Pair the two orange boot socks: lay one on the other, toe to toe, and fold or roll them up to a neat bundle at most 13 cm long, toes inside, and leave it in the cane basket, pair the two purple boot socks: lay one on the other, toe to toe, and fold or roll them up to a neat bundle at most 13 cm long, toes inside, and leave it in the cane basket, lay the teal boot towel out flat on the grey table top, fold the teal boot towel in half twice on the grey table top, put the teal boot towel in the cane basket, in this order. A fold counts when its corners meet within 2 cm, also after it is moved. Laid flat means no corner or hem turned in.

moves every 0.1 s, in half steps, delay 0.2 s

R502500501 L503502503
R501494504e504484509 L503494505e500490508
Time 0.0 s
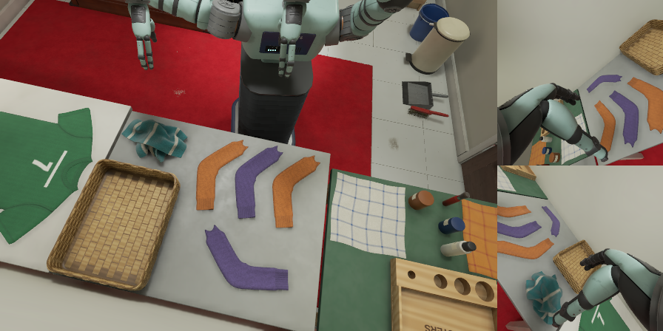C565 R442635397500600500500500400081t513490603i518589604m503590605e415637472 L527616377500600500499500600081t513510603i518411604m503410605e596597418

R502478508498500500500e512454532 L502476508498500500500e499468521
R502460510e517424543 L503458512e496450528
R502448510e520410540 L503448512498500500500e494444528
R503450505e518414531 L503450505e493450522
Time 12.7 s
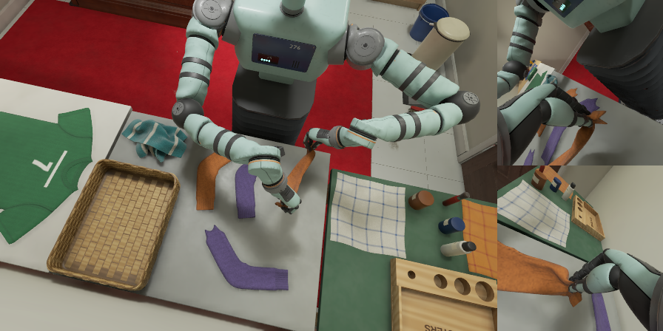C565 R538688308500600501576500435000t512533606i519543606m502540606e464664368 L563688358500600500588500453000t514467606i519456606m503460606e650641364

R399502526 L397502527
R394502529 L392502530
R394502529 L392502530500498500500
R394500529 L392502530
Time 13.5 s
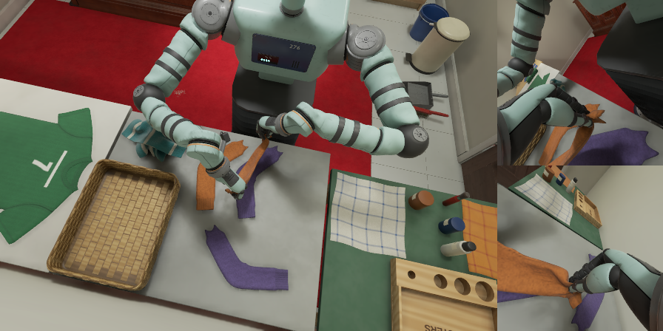C565 R496688319500600499577499436000t512533606i519543606m502540606e430666387 L520688369501600500588499453000t514467606i519456606m503460606e607649341

R396502529 L394502529
R396502529 L393502528500498502500
R401506526500498502500 L399506526
R428528519 L426528518
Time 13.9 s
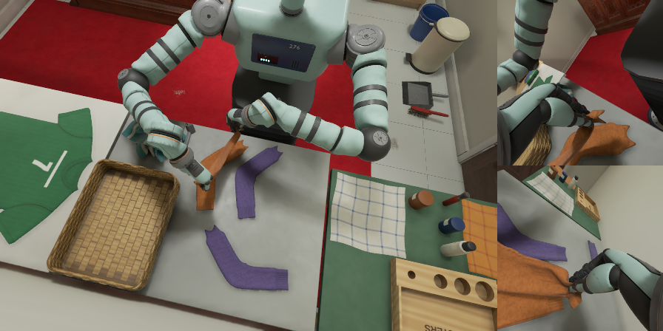C565 R473688325500600499577499436000t512533606i519543606m502540606e418665401 L496689375501600500589499454000t514467606i519456606m503460606e581649341

R464550513 L460550505
R507556496 L505556488
R543550482e530538478 L540552478
R556546474 L554548477
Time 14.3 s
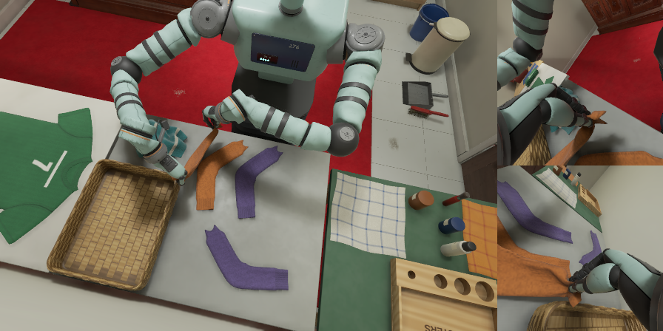C565 R460697328500600500577500437000t512533606i519543606m502540606e416669407 L484697377501600500589499454000t514467606i519456606m503460606e573655344

R554544475 L555546479
R548544476 L551546482
R544544477 L547544483
R537536481 L538538487
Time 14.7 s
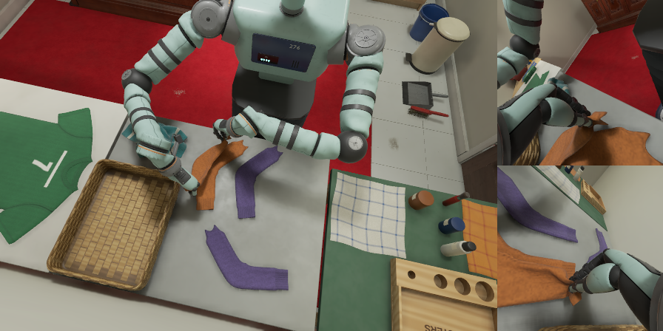C565 R470706323500600500577500437000t512533606i519543606m502540606e424676401 L494706373500600500589500454000t514467606i519456606m503460606e585662343

R527526485 L529528491
R515514494t502516494i498492496m502498497 L515514494t500483494i498510496m500502498
Rt501499499i499508501m501510500 Lt499501498i499494500m500488500
R500500502t500486499i499514500m501516500 L500500502t499514499i499486500m500483500
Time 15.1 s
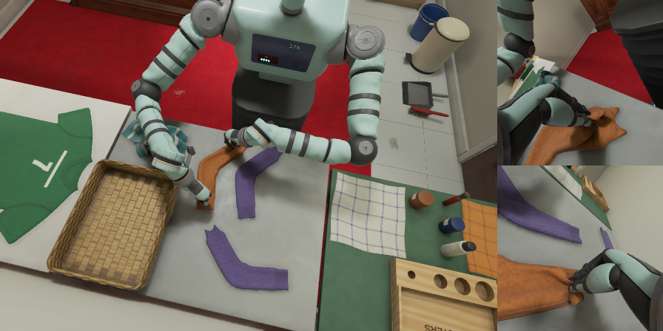C565 R477713319499600500577501437000t512533606i519543606m502540606e429679397 L501713370500600500589500454000t514467606i519456606m503460606e592665344

R500498502t500482499i499517500m501517500 Lt499517498i499483499m501485499
Rt500485499i499513499m501513500 L502498501m501488499
R502496501t500502499i499497499m501498499 L502496501t500498499i500503499m500502499
R500480502t500501500i499498500m500499500 L500480502t500499500i500502500m500499500
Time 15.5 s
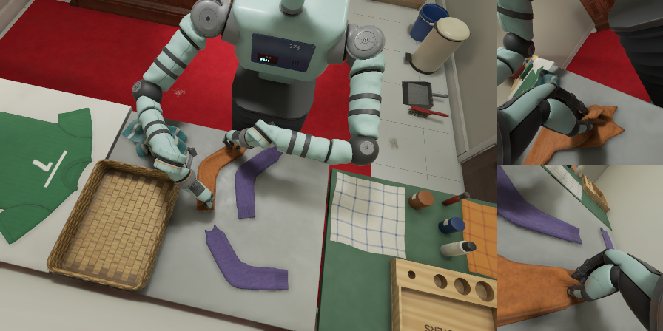C565 R477713319500600500577500437023t513522605i518558606m503557606e429679398 L501713370500600500589500454023t513479605i518442606m503444605e592665344

R501464504500498500500t500496500i500504500m500504500 L504460501500498500500t500504500i500497500m500495500
R499452521500492500500t500490500i500511500m500511500 L527450493500488500500t500509500i500491500m500491500
R497448540500484500500 L552450485500476500500m500493500
R497462556500476500500 L567462480500468500500
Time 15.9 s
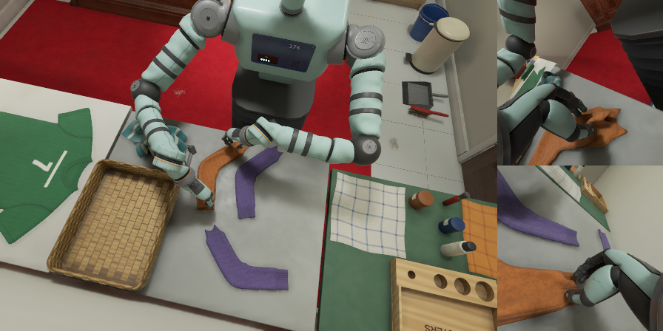C565 R477707320500600500578500438028t513519605i518560606m503560606e426676397 L502707369500600500590500456029t512481604i518440606m503440605e595660342

R496482571500470500500 L574476476500464500500
R493492576502468500500e474498537 L574484476500462500500
R493494576502466500500 L572484475500462500500
R501498574502466500500 L565486470500464498500
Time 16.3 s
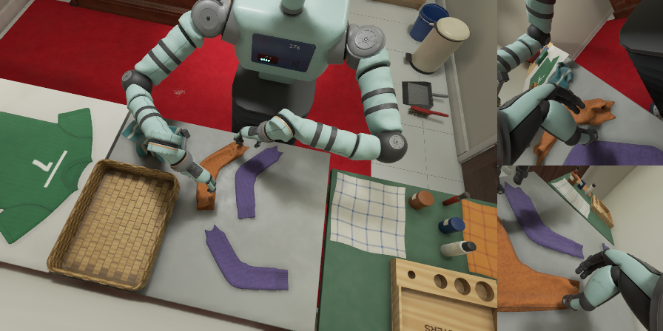C565 R476700332499600499588500453041t512513604i518567606m504567605e420673404 L517699364500600500598500480040t512487604i518434606m503435605e613653343

R509500570502466500500 L557488464500464498500
R515502564502466500500 L546490458502462500500
R522504558502468500500 L534492455500462500500
R530508555502468500500 L523492449500464498500
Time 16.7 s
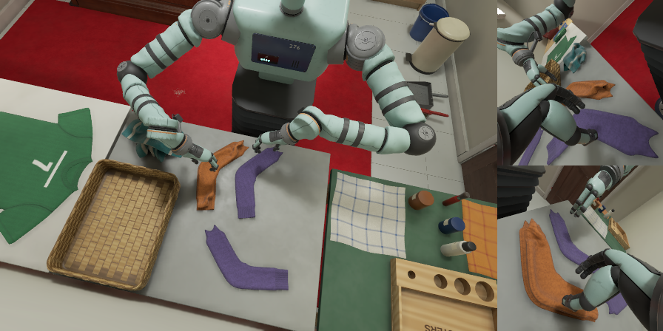C565 R477699348500600499597500477042t513512604i518567606m504567605e416672411 L530696357500600500600500509040t512487604i518434606m503435605e627649347

R535508553502466500500 L514494445500464498500
R542510547502466500500 L506496441498462500500
R547512542500468500500 L500496438498462500500
R553512541500468500500e525520474 L495496435500462500500
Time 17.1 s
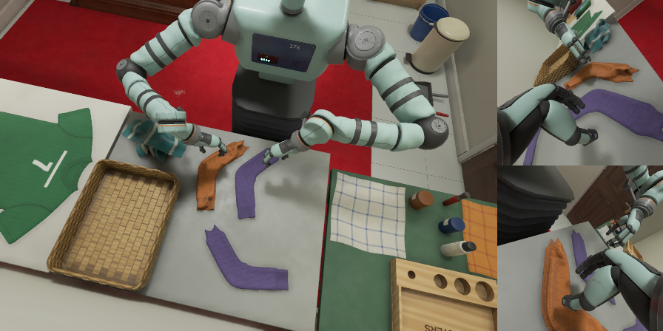C565 R484700359500600499600500502042t513512604i518567606m504567605e416673410 L535694345500600501593500537040t512487604i518434606m503435605e630646349

R557512540502466500500 L494498433500462500500
R556514538502466500500 L492498434498464500500
R554514536500468500500 L493498436498464499500
R546512530500474500500 L493498436498462499500
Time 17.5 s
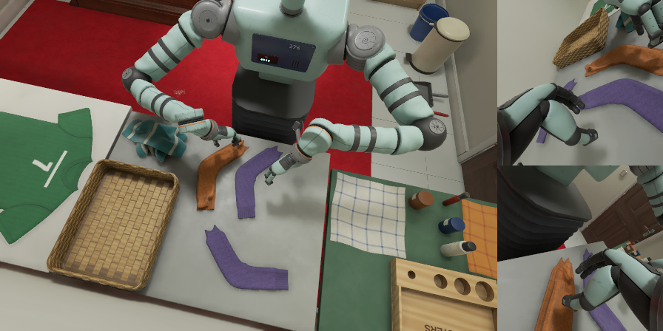C565 R496703368500600500596500527042t513512604i518567606m504567605e422677404 L534693330500600501579499562040t512487604i518434606m503435605e626646346

R534508523500482500500 L491496436498464500500
R518506514500490500500 L494498448498470500500
L496500464498478500500
R500500502 L498500482498488500500
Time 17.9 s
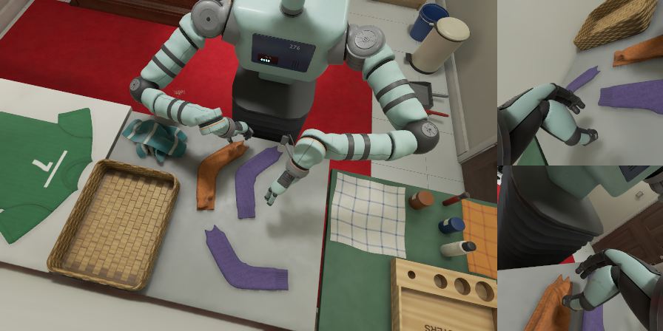C565 R505705374499600500590501544042t513512604i518567606m504567605e427679399 L532692315500600501559499581040t512487604i518434606m503435605e619645343

hold
hold
L500502502500500500500
hold
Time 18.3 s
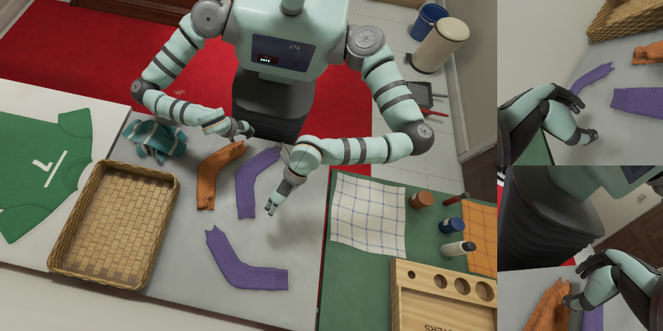C565 R505705374499600500590501544042t513512604i518567606m504567605e427679399 L532692312500600500552500585040t512487604i518434606m503435605e618645343

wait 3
R502502501
hold
L502502501
hold
hold
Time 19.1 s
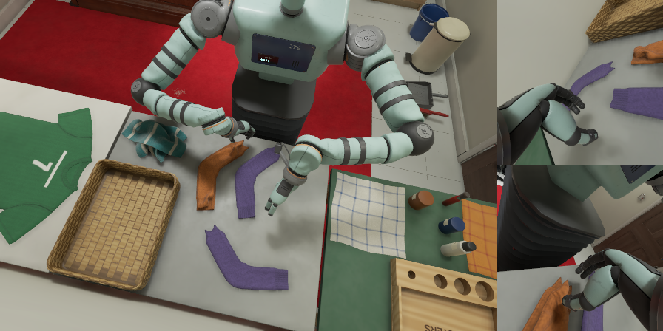C565 R505705374499600500590501544042t513512604i518567606m504567605e427679399 L532692311500600500552500585040t512487604i518434606m503435605e618645343

R502518501
R504536501500500498500
R504546501
R504548501e513534521
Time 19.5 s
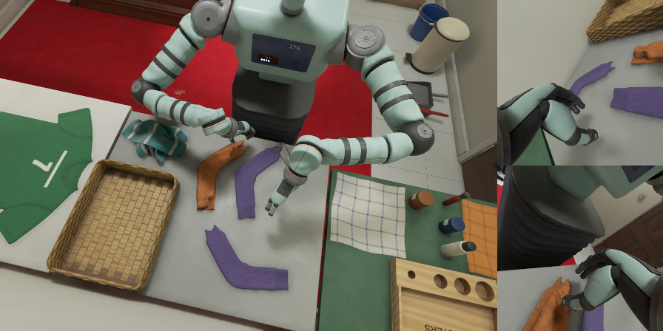C565 R505709373500600500590500544042t513512604i518567606m504567605e428681400 L532692311500600500552500585040t512487604i518434606m503435605e618645343

R502538501500502500500 L500500502
R500522502t500503500i500497500m500497500
R499510502t500506500i500495500m500495500
R498506500t500505500i500495500m500495500
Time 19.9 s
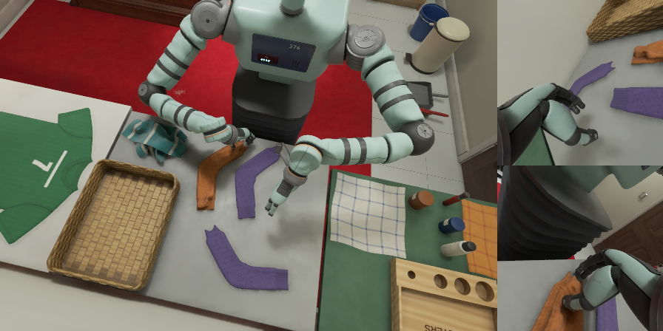C565 R506716373500600500590500544041t512513604i518566606m504566605e430687404 L532692312500600500552500585040t512487604i518434606m503435605e618645343

R498506499t501505500i500494500m500495500
R496506499i500494500m500495500
Rt500505500i500494500m500495500
R496506501i500494500m500495500
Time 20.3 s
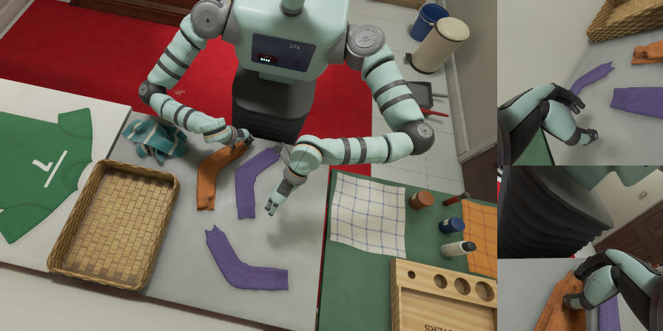C565 R505716373500600500590500544031t513516604i518559606m504560605e430686404 L532692312500600500552500585040t512487604i518434606m503435605e618645343

R496506501t500505500i500494500m500495500
R496506501t500505500i500494500m500495500
R496506499t500505500i500493500m500495500
Rt501505500i500493500m500495500
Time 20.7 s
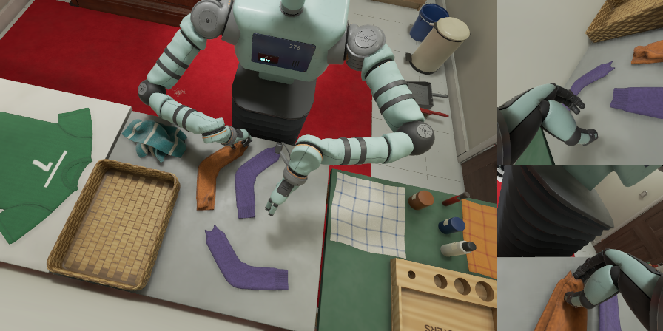C565 R504716373500600500590500544022t512519605i518553606m504554605e429686404 L532692312500600500552500585040t512487604i518434606m503435605e618645343

R498508500t501505500i500493500m500495500
R498508500t500506500i500493499m500494500
R496508501t500506500i500492498m500494500
R496508501t500501500i500493498m500494500
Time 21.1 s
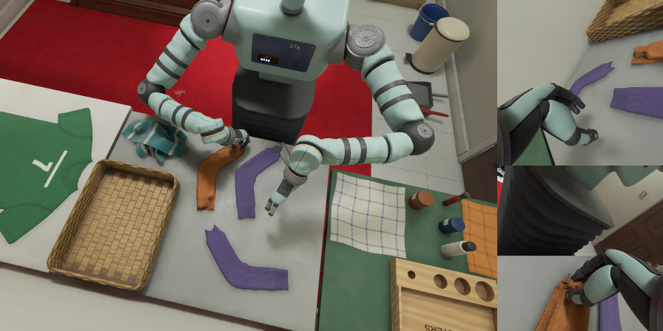C565 R504716372500600500590500543011t512523605i518545606m504548606e429686404 L532692312500600500552500585040t512487604i518434606m503435605e618645343

R498508499m500494500
R498508499m500494499
R496508499t501507499i499497499m500498499
R494506499t501514497i499492497m500497497
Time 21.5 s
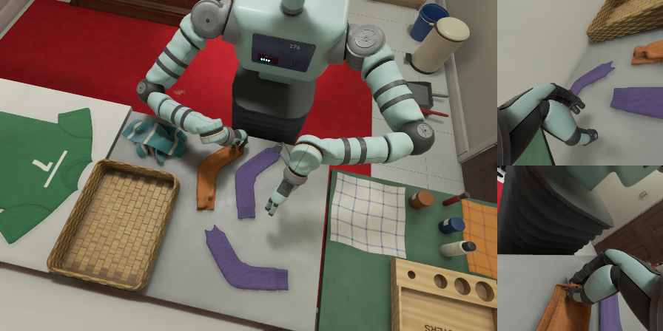C565 R503716372500600500590500544004t513525605i518540605m504542606e429686404 L532692312500600500552500585040t512487604i518434606m503435605e618645343

R488490495t502520493i498488494m500495496
R485470489t502520492i498486493m500494496
R477448481500496500500t502520492m501494497
R467436473500488500500t502519493m501495498
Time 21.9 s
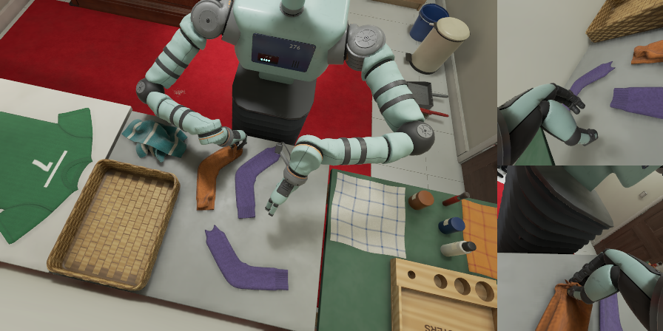C565 R501713370500600500590500544000t513528604i518541605m503540604e427683403 L532692311500600500552500585040t512487604i518434606m503435605e618645343

R458442463500478500500
R452458456500470500500
R451482450500470500500e507466468
R454506447500474500500
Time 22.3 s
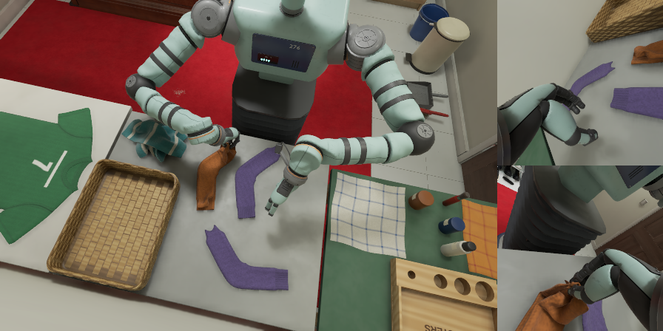C565 R493702364500600500584500554000t512528604i517541605m504539604e424670396 L532692312500600500552500585040t512487604i518434606m503435605e618645343

R464528451500484500500
R474542461
R482542469499498502500
R489532480
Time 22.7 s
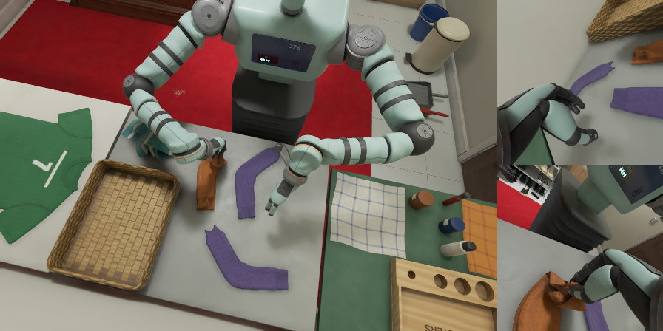C565 R484704352501600501574499567000t512528604i517541605m504539604e427670392 L532692311500600500552500585040t512487604i518434606m503435605e618645343

R496518493t501510497i500496498m500504500
Rt500493500i501515502m500518502
R503502503t500481501i500524501m500527502
R503502505t500477500i499525500m500526500
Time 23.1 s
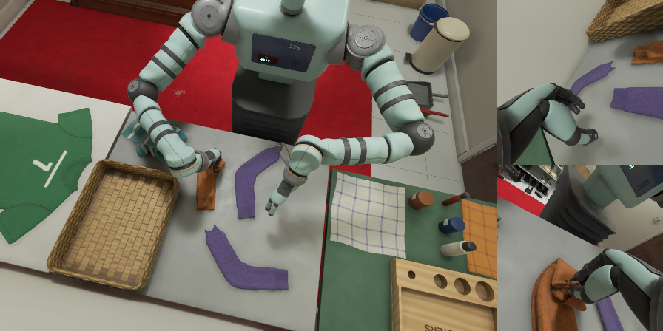C565 R482709349500600500574499567003t512529604i518544606m504545605e428671391 L532692311500600500552500585040t512487604i518434606m503435605e618645343

R501502506t500484500i499519498
R501502506t500493500i500509499
R503502505
hold
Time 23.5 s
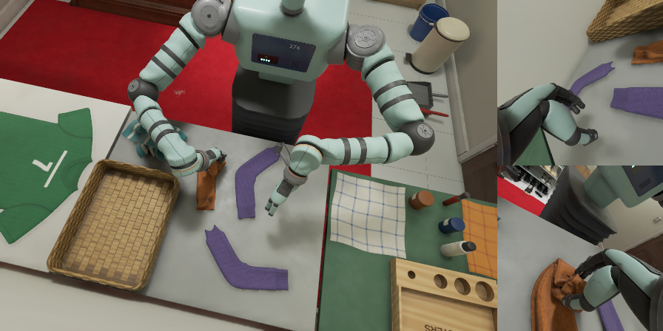C565 R482709349500600500574500567049t513508604i517570605m503570605e428671392 L532692311500600500552500585040t512487604i518434606m503435605e618645343

R497508497
R490514486
R482514467
R475508455
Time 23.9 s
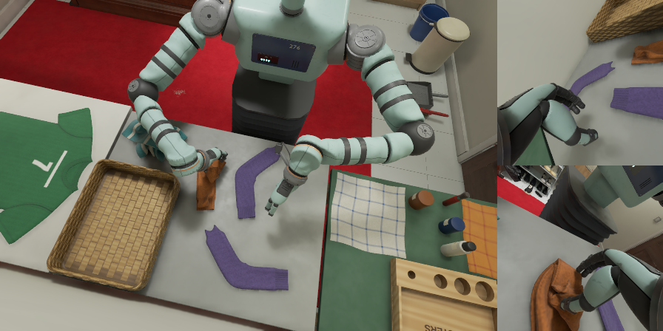C565 R481711348500600500574500567051t512507605i518570605m503571605e429672391 L532692312500600500552500585040t512487604i518434606m503435605e618645343

R471502447
R469494450 L497502503t500502500i500498500m500498500
R469466466498502500500 L479506505500496500500
R467442483498504500500 L456512506500490500500m500498500
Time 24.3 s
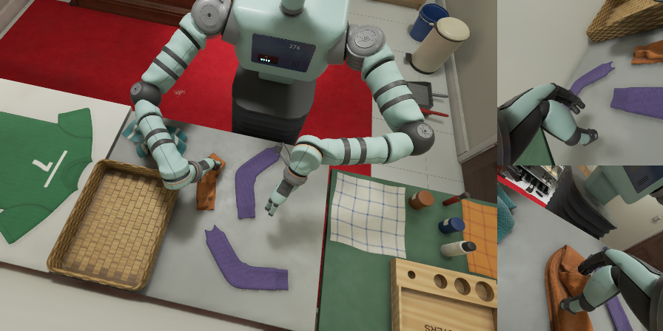C565 R476711338501600501574499567051t512507605i518570605m503571605e433669385 L532692311500600500552500585040t512487604i518434606m503435605e618645343

R454444499498516500500 L430518509500482500500
R442458508500528500500 L413522513500478500500
R438472515500534500500 L406524512498478500500
R440480516500536500500t500497500i500504500m500504500e459494545 L406526512498478500500
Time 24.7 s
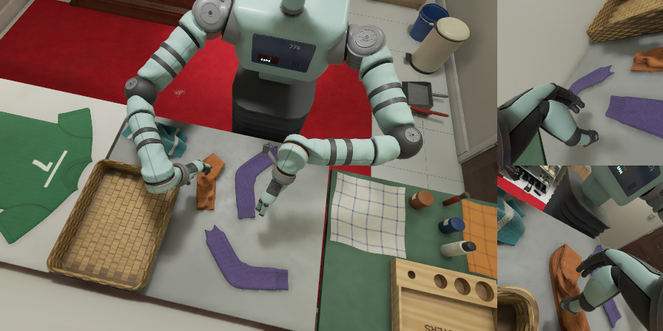C565 R465700335501600500582500558051t512507605i518570605m503571605e426661388 L517696313500600501541499591044t512489604i518433605m503432605e602648340

R442484516500534500500t500491500i500509500m500509500 L406524512498478500500
R442486516500534500500t500486499i500514500m500514500 L406524512498478500500
R442486516502536500500t500485498i500512499m500515500 L408526512498478500500
R442486516502536500500i500508499 L410524511498478500500
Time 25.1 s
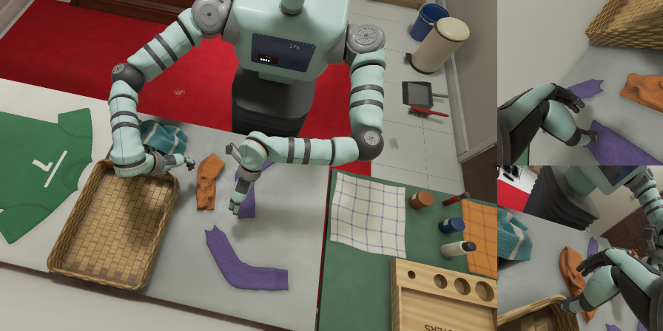C565 R452695339501600499594500534067t512500605i518580606m503579605e417659398 L496701315501600500526499597044t512489604i518433605m503432605e577651342

R444486515500534500500i500505499 L424520510498482500500
R446486515500534500500 L447516509499488502500
R456488513500528502500 L474508504499494502500
R469490509500520502500 L494502501
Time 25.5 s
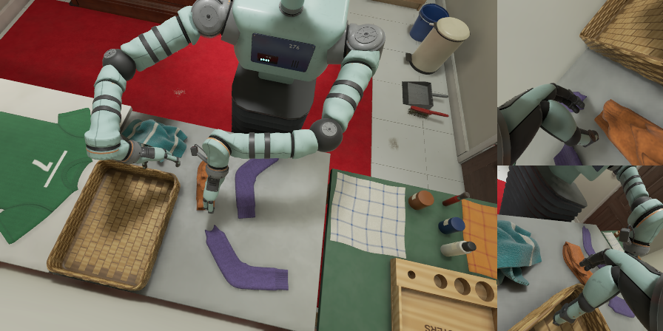C565 R438692342501600500600499507081t512490603i518589604m503589605e411656409 L479705317501600500512500599044t512489604i518433605m503432605e557653350

R484496504500512500500
R497500503
hold
R502500501
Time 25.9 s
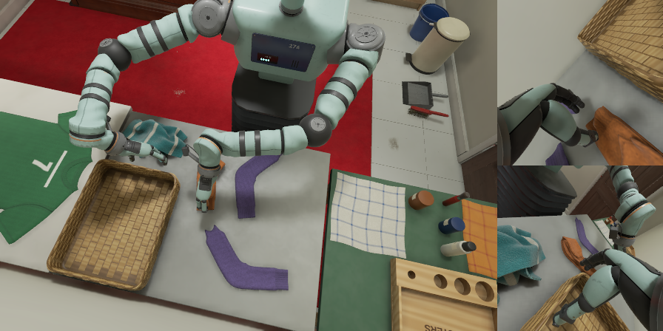C565 R434691343501600500600499497081t512490603i518589604m503589605e409654412 L478706317501600500511500599044t512489604i518433605m503432605e555653351

hold
hold
L504500501
R504500501
hold
